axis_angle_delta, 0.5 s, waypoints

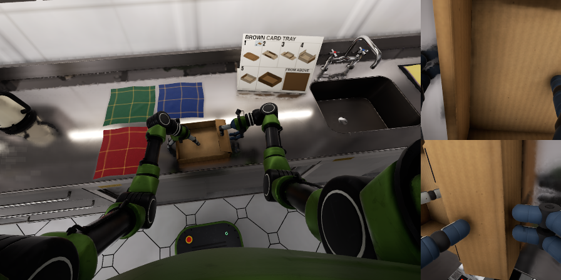R 553 -155 57, 0 54 -84, -1 -84 -54, 40, tips 0 -29 129, 12 28 130, -12 28 131. L 556 60 15, 1 0 -100, -1 -100 0, 126, tips 0 75 146, 12 -74 147, -12 -74 146. Base. Camera 97 -10 873, 48 -7 -88, -15 -99 0

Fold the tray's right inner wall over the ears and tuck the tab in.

right position: 0.1 0.8 -0.9; rotation: -1.00 0.03 0.00 8.6; gripper: 4.2; thumb: 0.0 -0.2 0.0; index: 0.0 0.0 0.0; middle: 0.0 0.0 0.0
left position: -0.1 0.1 -0.7; rotation: 0.98 0.13 0.15 2.0; gripper: 11.7; thumb: 0.0 -0.6 0.2; index: 0.0 0.1 0.0; middle: 0.0 0.0 0.0
